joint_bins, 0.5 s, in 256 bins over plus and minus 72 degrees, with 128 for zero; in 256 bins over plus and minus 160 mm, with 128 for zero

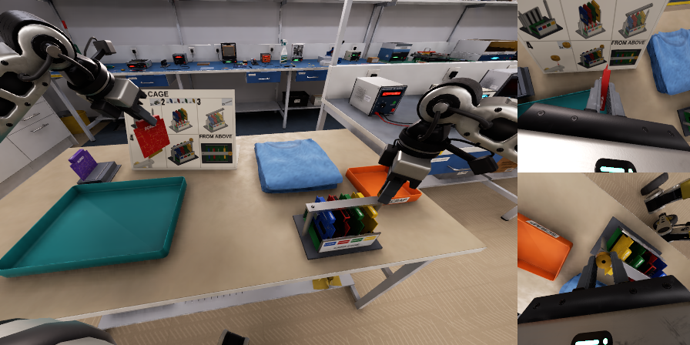R joints 84 41 -75 96 -93 102 164, 467 -189 144, 0 -1 -100, -94 35 0, 25. L joints 41 74 -10 110 -106 92 21, 463 419 255, 58 0 -81, -1 -100 -1, 11. Torso joints 359. Base. Head 16 40. Camera 122 23 442, 74 20 -64, 27 -96 0

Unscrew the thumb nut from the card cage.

128 128 128 128 128 128 87 1 128 128 128 128 128 128 128 0 128 128 128 128 128 128
